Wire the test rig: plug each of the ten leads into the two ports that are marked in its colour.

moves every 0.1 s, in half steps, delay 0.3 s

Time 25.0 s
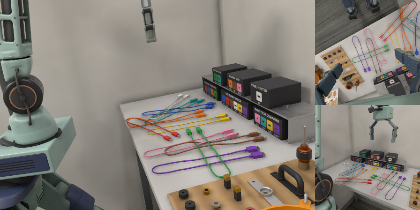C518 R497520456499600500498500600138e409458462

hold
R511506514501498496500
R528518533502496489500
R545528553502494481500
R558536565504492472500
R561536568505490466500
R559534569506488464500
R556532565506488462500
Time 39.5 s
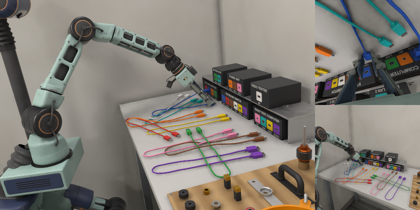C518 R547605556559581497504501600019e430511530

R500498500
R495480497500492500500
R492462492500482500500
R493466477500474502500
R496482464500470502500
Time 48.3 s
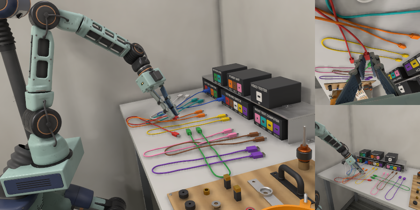C518 R507597517545581462563501578015e410495507

R529498592500462500500
R527496590500462500500
R529496594502460500500
R529496594502460500500
R530496598502460500500
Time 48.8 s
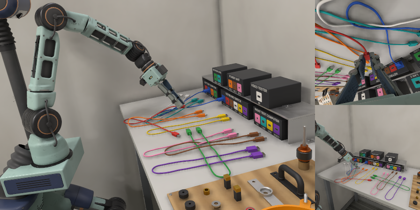C518 R515596542555581481531501595015e414497512

R532496604502462498500
R532496607502464498500
R532496607500468500500
R532498606500472500500
R526516586502482500500
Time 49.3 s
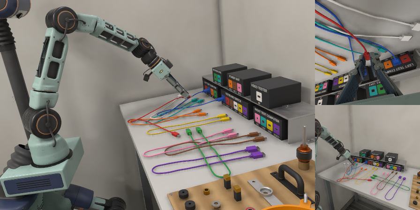C518 R525595572558581504492501600015e422502518

R521528565502490498500
R521522538
R520508516
R513500501502500500500
hold
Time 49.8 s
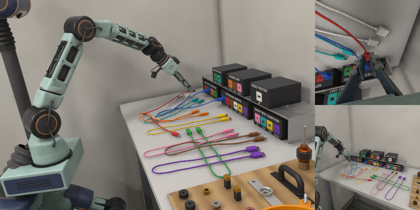C518 R532599593557581512477501597015e433511527

hold
hold
hold
R524498505
R545498510
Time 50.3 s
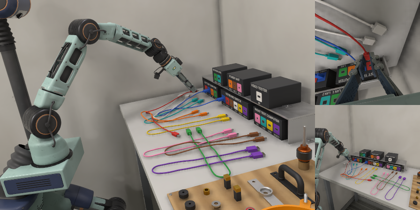C518 R534599593557581513477501597015e434512527

R545502510
R535500509
R526498506
R526500506
R524500507
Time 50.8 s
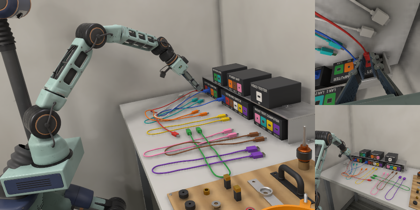C518 R542599595557581513477501597015e440518529

R526500506
R522500505
R519500504
hold
hold
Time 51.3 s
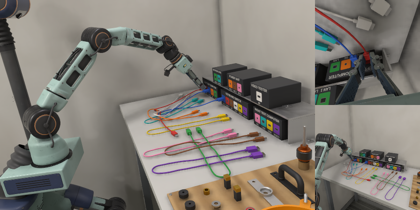C518 R546599596556582512477501597015e443521530

R509500502
R502500500503500495510
R500500498502500498506
hold
hold
R496496501
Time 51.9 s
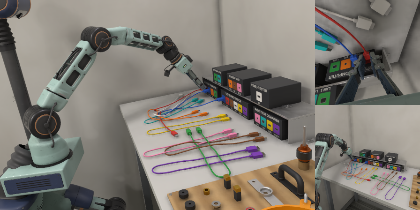C518 R546599595557581513477500597021e443520530

R485476497
R472452492
R452436478500506500500
R440438460500512500503
R444462433500520500500
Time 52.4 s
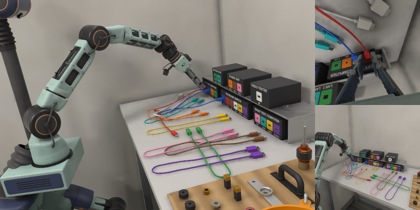C518 R542592594557581513478500597021e439517528

R457492407498528500500
R465510397498534500500
R467514401500538502500
R471514406500540502500
R474514412498540500500
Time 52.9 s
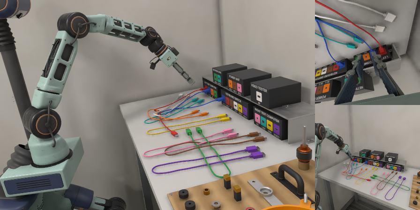C518 R528586573559581499501500600024e424503520

R473514416498538500500
R473512416498538502500
R473510418498540502500
R476512419498540500500
R474512420498538500500
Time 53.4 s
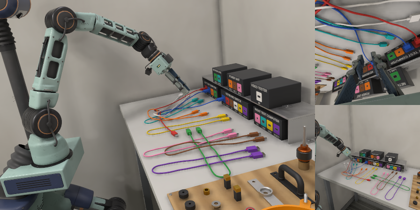C518 R520590550555581479536500593024e417499516

R473512418500538500500
R473512416500538500500
R470512414498538502500
R469512409498538502500
R469514407500538500500
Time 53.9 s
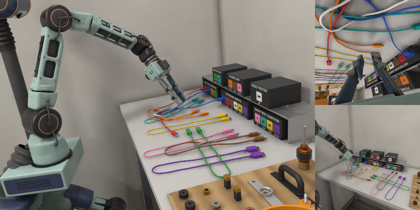C518 R512593527544581460567500574024e414498514

R467514401500536500500
R467514401498532500500
R473512416498524500500
R480508437500516500500
R489502468500508500500
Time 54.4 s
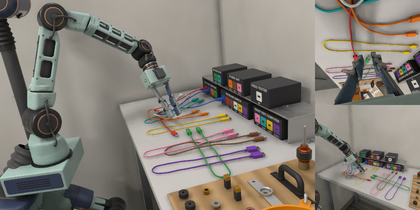C518 R504596504530581449586500551024e413496509

R495502489
hold
hold
hold
hold
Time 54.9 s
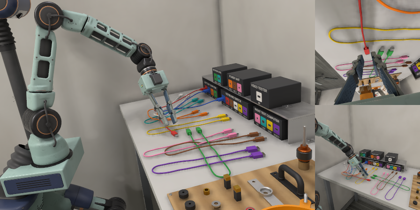C518 R501597495526580447589500545024e412495506

hold
R500498502
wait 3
R505514493500508500500
R509526486500516500500
R511530485500512502500
R506526488
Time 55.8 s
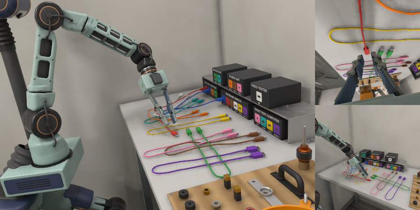C518 R501598495525581446590500543024e413496507

R504520491
R503516495
hold
hold
hold
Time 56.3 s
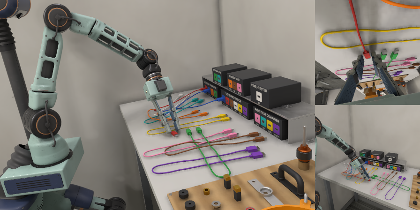C518 R503604492522581445593501538024e418498510

R500500500500500500476
hold
hold
hold
hold
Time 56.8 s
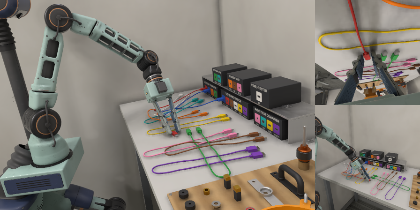C518 R503605492522581445593501538015e418498510

hold
R503486503500498500500
R508462510500494500500
R519458522500486500500
R535476537500472500500
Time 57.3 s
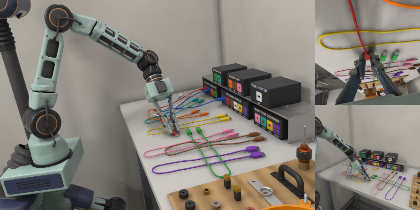C518 R504604492522581445592501538015e418498510

R543494544500464500500
R541500544500462498500
R536502541500460498500
R531500538500460500500
R532498534502462500500
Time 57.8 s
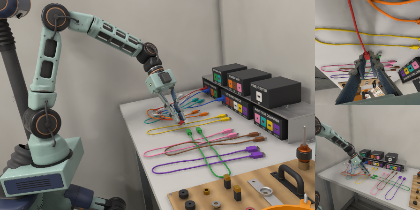C518 R512598501535581452580501560015e416497509

R530500534502462500500
R530500532500462500500
R530500532500462500500
R530500534502460500500
R528500533502462500500
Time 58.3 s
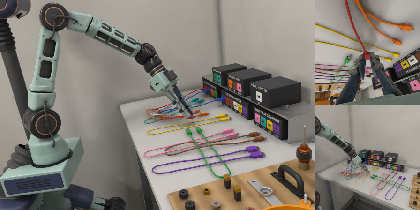C518 R521598511549581468553501585015e415496507

R527500531500462500500
R530500534500462500500
R531500536500462500500
R533498536500462498500
R535498539502460498500
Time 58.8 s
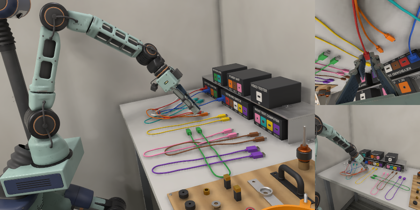C518 R529598520557581488519501598015e418496504

R538500543502460500500
R544502548500466500500
R546504551500474500500
R540506542500484500500
R532504522
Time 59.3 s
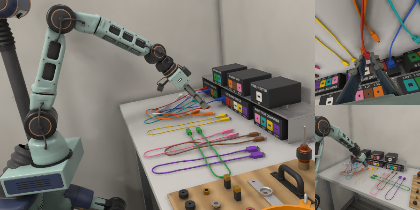C518 R540598531557581509484501599015e426499499

R518500508
hold
hold
hold
hold
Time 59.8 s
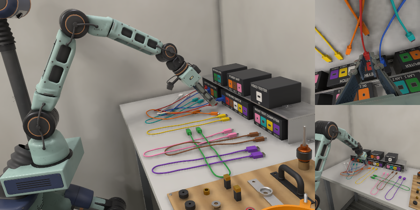C518 R547599537557581513477500597015e434503499

R524498507500498500500
R548498512
R547500510
R532500507
R526498506
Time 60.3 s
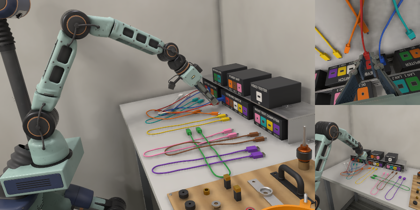C518 R552599538556582513477500597015e438506500

R524500507
R524500507
R528500506
R524500505
R517500504
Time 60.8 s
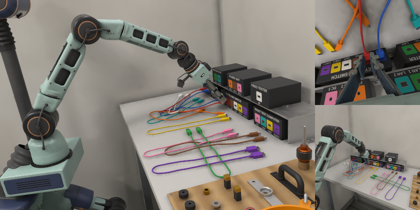C518 R558599540556582513477501597015e443510501

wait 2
R509500502
R500500500503500495510
R500500500501500496506
R500500500
hold
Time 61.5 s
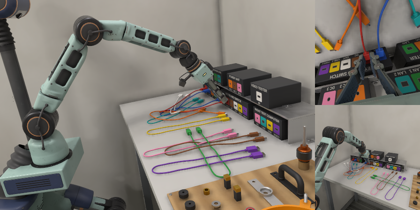C518 R559599540556582513477500597015e443510501

R498496498
R493480495
R486468485500502500503
R480476457
R478494429500504500500
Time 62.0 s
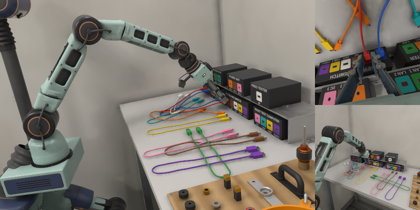C518 R558598540557581513477501597021e442509500

R479504415500504500500
R477510415500504502500
R478512413500506502500
R481512414
R485510432500502500500
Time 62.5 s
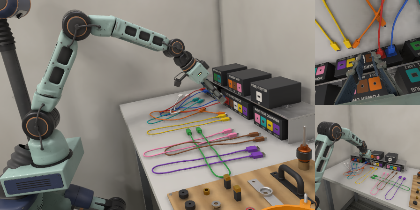C518 R553595524557581512479501598024e435503492

R489508451500502500500
R493504477
hold
R500500500
hold
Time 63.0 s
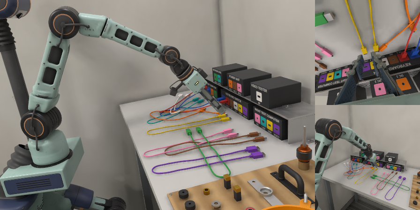C518 R548597506558581511482500598024e431501485

hold
hold
R507512503500506500500
R513524505500510500500
R513530505500508500500
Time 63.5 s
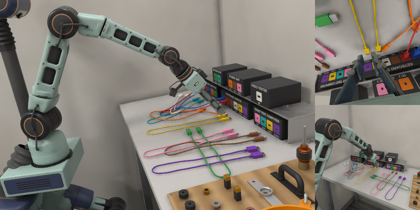C518 R548597506557581510482500598024e431501485

R511526502
R508522500
R506514501
R502506500
hold
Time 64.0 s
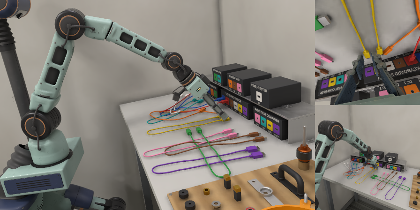C518 R551605507558581507488500599024e435504489

R500500500
R500500500500500500476
R500500500
hold
hold
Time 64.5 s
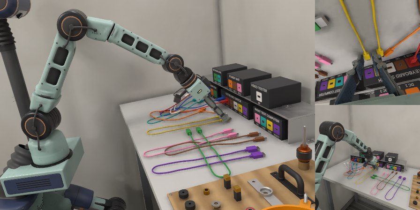C518 R552605507558581507488500599018e436504489

hold
hold
R500496498
R502474491
R505456478500498500500
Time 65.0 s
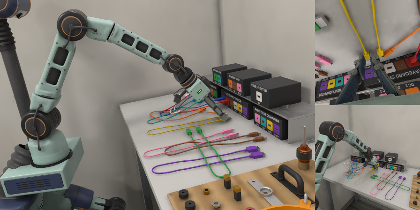C518 R552605507558581507488500599015e436504489

R512464446500496500500
R521486413500494500500
R526498396500492500500
R525500394500490500500
R525502394500490500500
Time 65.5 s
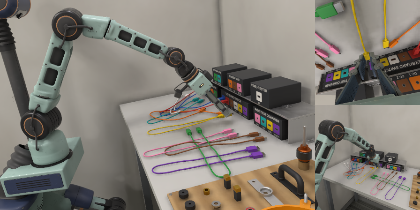C518 R554598496558581509485500599015e435504481

R523502401500492500500e511530424
R519504414e510530436
R519506428500498498500e510526455
R520504461e514520478
R520502489e516512496
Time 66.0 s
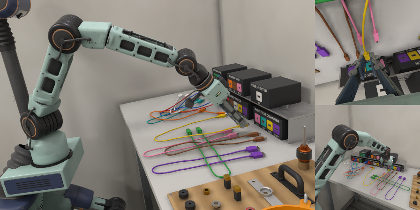C518 R560599468556581513478500597015e438511461

R513500505
hold
hold
hold
hold
